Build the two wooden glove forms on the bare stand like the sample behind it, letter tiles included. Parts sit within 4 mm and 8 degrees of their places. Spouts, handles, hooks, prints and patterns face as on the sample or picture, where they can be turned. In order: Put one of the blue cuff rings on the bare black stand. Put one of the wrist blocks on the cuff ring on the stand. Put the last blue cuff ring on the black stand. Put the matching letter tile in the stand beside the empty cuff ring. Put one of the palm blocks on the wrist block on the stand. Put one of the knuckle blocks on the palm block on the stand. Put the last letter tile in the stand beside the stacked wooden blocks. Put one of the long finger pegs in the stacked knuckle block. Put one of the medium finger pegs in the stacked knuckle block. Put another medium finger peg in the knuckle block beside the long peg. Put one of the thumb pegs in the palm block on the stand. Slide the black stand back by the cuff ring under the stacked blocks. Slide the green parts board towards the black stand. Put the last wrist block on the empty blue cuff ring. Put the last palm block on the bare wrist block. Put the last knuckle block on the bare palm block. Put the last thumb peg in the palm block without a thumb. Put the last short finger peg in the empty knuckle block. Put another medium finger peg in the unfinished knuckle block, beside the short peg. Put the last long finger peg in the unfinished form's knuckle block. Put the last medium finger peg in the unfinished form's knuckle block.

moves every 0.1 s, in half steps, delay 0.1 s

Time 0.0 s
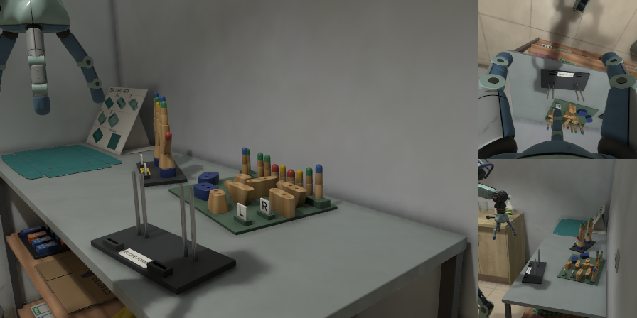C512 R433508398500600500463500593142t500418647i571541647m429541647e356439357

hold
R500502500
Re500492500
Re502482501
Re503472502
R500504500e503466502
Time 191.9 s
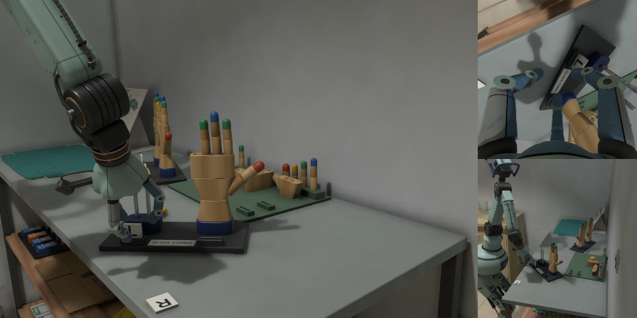C512 R449569436504593536520464591051t500466647i529517647m471517647e393442422

R521492462482510504500
R512496478488506504500
R506498490494504502500
hold
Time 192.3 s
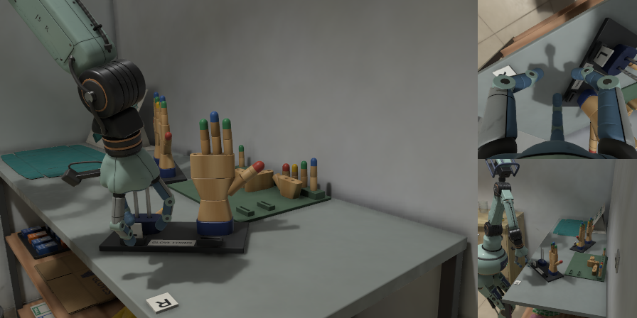C512 R454567426502597523528477593051t500466647i529517647m471517647e394442422

hold
hold
hold
hold
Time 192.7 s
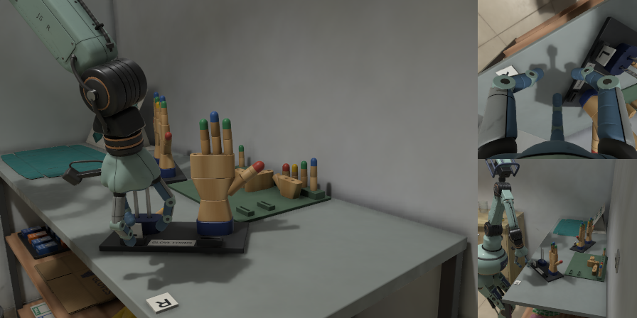C512 R454567426502597522529478593051t500466647i529517647m471517647e394442422

hold
hold
Rt500492502i507504502m493504502
Rt500476504i521512504m479512504
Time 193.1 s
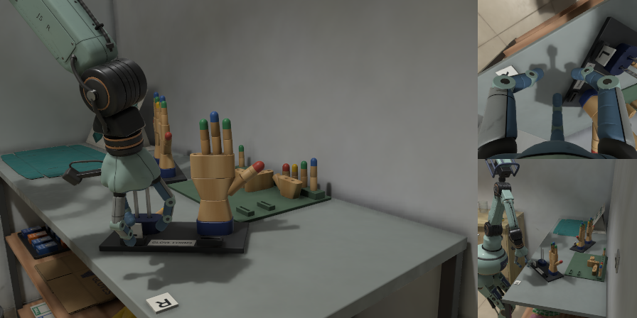C512 R454567426502597522529478593051t500466647i529517647m471517647e394442422

Rt500461502i532519502m468519502
Rt500463498i534520498m466520498
Ri525514496m475514496
Rt500486496
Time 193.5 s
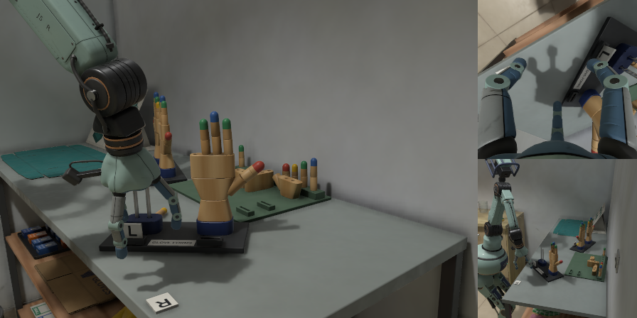C512 R454567426502597522529478593119t500431650i558533650m442533650e394442422

hold
Rt500495499
Rt500499500
Rt500508501i494497500m506497500
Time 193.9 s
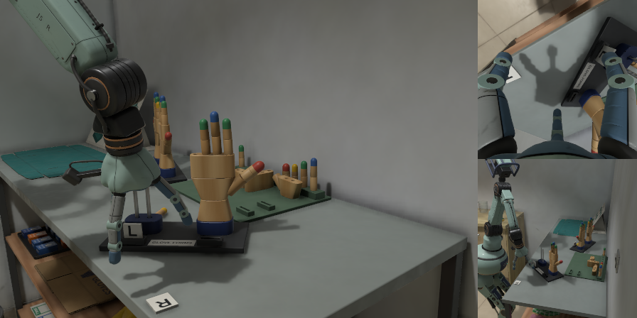C512 R454567426502597522529478593142t500417646i571541647m429541647e394442422

R502500496500508502500t500514500i490494499m510494499
R504502492498518504500i491495499m509495499
R506504490496528506500t500509499i492495499m508495499
R506506488496532508500t500506500i490495500m510495500
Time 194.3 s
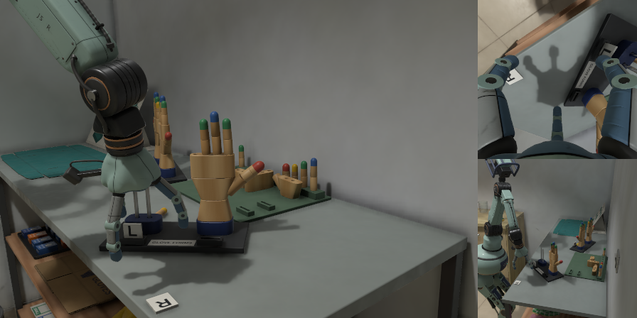C512 R454567425502598522536479591126t500429647i562535647m438535647e394442422

R506506488498534508500t500505500i489494500m511494500
R508506488498536508500t500505500i489494500m511494500
R508506488496536506500t500506500i490494500m510494500
R506506486496536506500t500507500i490494500m510494500
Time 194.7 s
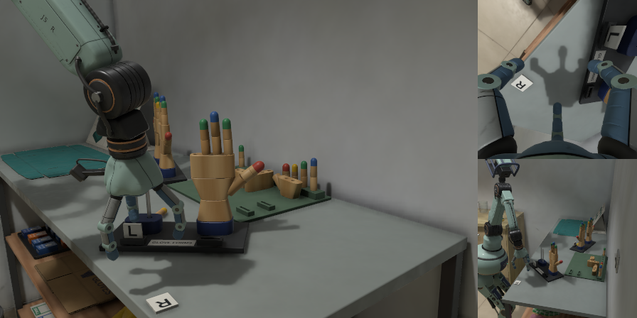C512 R456568423502598520556483581108t500435647i552530647m448530647e396443421

R506506488496534506500t500508500i490494499m510494499
R506506488496534506500t500509500i490494496m510494496
R508506488498536506500t500509500i490494491m510494491
R508506486498536506500t500509500i494497494m506497494
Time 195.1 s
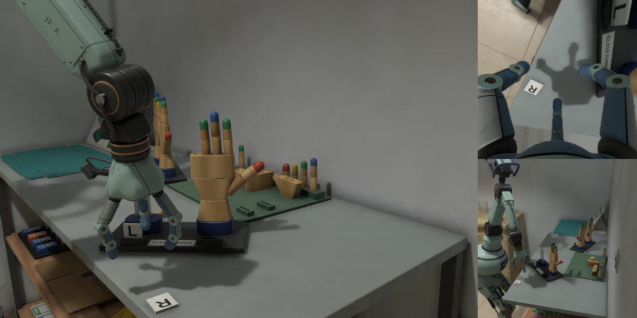C512 R457569419502599516579489561081t500445647i539522645m461522645e398444421

R506506486496534506500t500510497i496498494m504498494
R506504488496534506500t500512493i497498496m503498496
R506504490496536504500t500512490
R506506488496534504500t500508497i496497498m505497498
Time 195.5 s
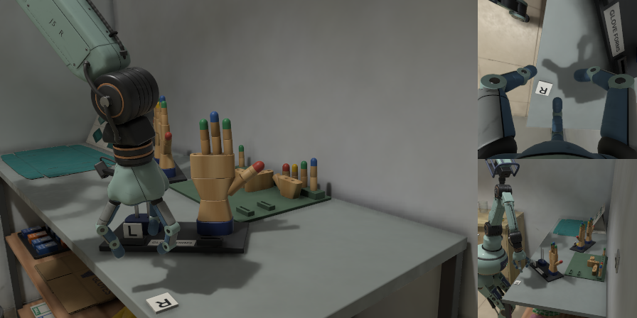C512 R459570417501599514591493541063t500456645i532518638m468519638e400445420

R508506488496534504500t500509499i488493494m512493494
R508506488498536504500t500499500i500501500m499500500
R506506488498536504500t500501497i500500499m500500499
R506506486496536504500t500498496i507504502m493504502
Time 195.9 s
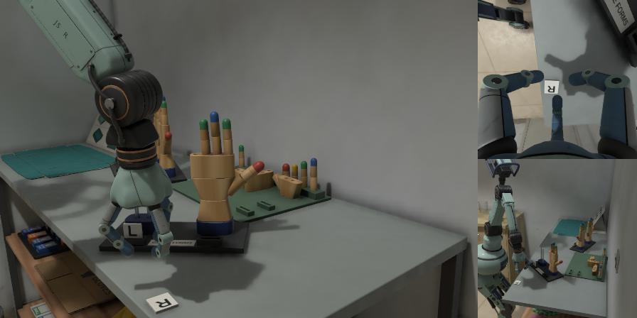C512 R460572414501599511599497511041t500468640i523513633m477513633e401446420

R508506486496534504500i504502501
R508506488496534504500
R506506488496536502500
R506504488496536502500
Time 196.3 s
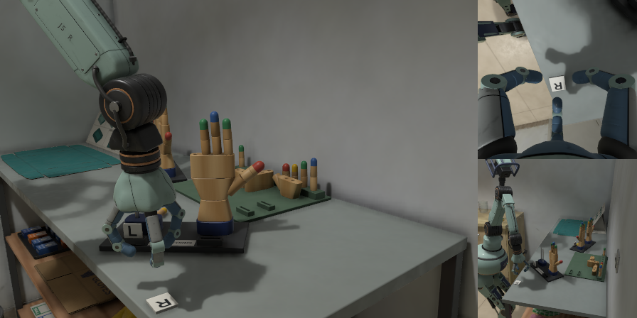C512 R462573411501600508599501485052t500466636i529517635m470517635e403447419

R506504488496536502500
R508506488496536502500
R506506488496534502500
R506506486496534502500
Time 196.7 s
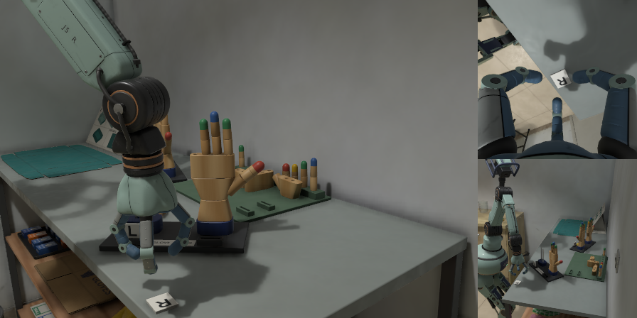C512 R463574408501600505591501458052t500466636i530517635m470517635e405448418

R508506488498536502500
R508506488498536500500
R506506488496536500500
R506506488496534502500
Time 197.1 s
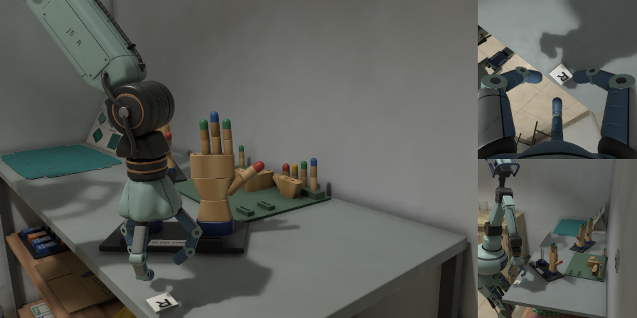C512 R465576405501600503576501435052t500466636i530517635m470517635e407449418

R506508488496532500500
R506512490496528500500
R504514494498518500500
R502514498
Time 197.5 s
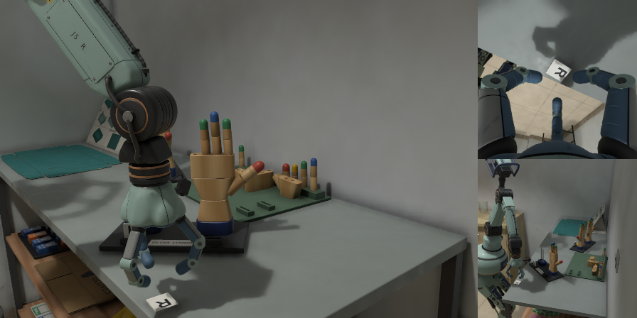C512 R466577403500600500560500420052t500466636i530517635m470517635e409450417

R500510500
R500504500500500500500
R500500500
hold
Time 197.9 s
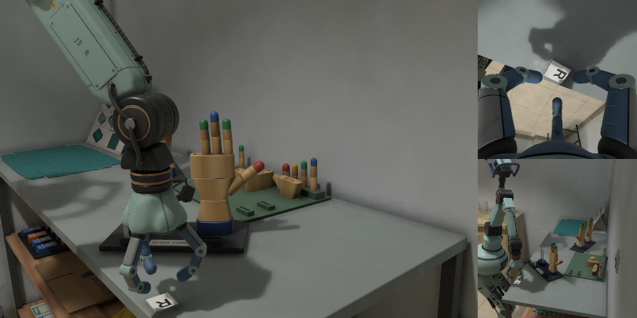C512 R466580402500600499555499417052t500466636i530517635m470517635e410451417

hold
R500510500
R500522500
R500528500
R500530500
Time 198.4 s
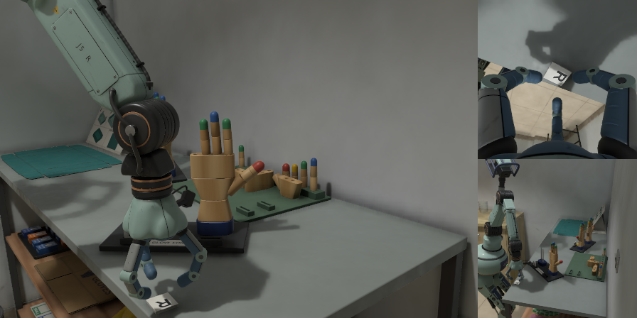C512 R466582402500600499555499417052t500466636i530517635m470517635e411453417

R500528500
R500524500
R500518500500502498500
R500512500
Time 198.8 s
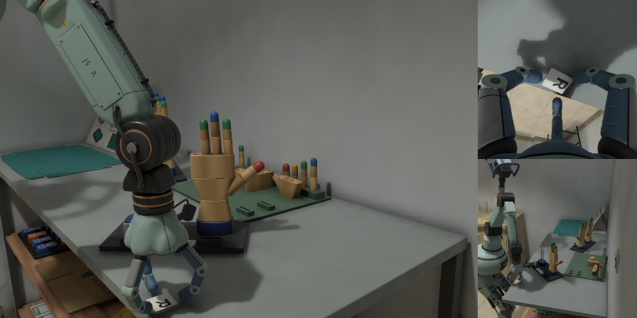C512 R466588402500600499555499417052t500466636i530517635m470517635e415456416

R500508500500500500500
R500508500
hold
Rt500506497i496497497m505498497
R500506500
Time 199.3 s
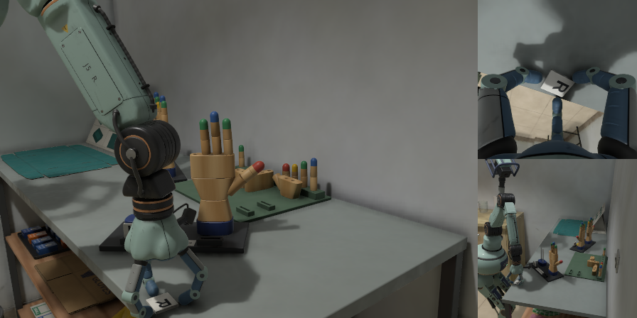C512 R466590402501600500555499416052t500466635i530517635m470517635e416457416

R500506500m505498498
Rt500501500i496498500m504497500
Ri496498500m504497500
Ri500501500m499500500
R500502500t500497501i498499499m502499499
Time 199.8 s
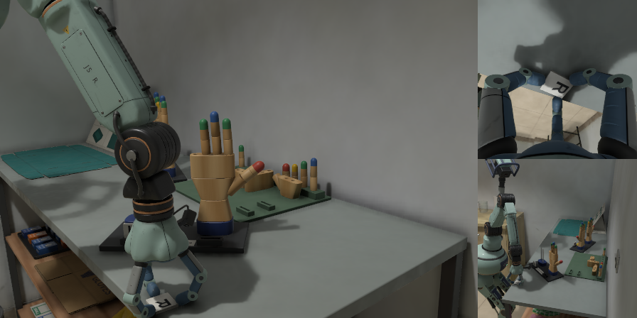C512 R466590402501600499555499416042t500471633i525514633m475514633e417457416

Rt500499500i495498498m505498498
Rt500500499i494497498m506497498
Rt500501500
R502496502
R502492502
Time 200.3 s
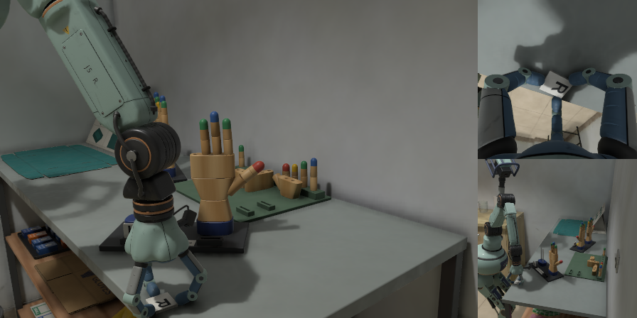C512 R466591402501600499555499416042t500470633i525513633m475513632e417457416

R504490504
R504488504
R506488504
R506486504
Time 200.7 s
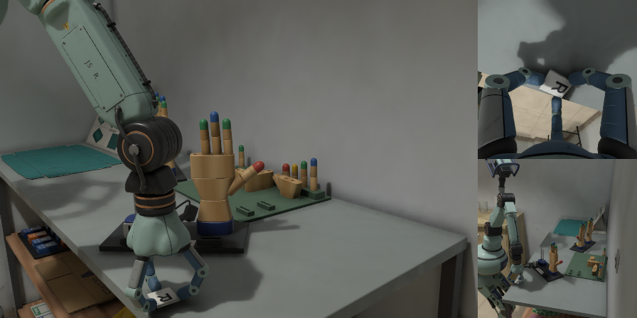C512 R467588403501600499555499416041t500470633i525513633m475513633e416456416

R506486504
R506486504
R506488504
R504490504
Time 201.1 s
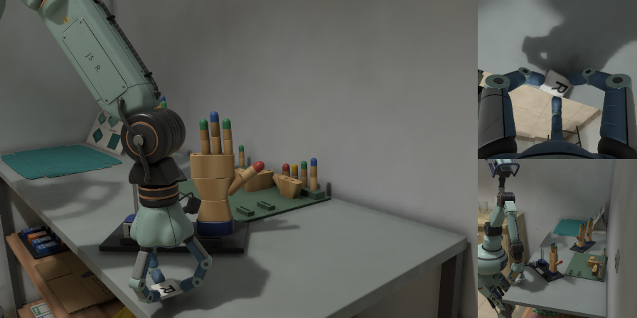C512 R468585404501600499555499416041t500470633i525513633m475513633e414455417

R502494502
hold
hold
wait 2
R500484502m506499497
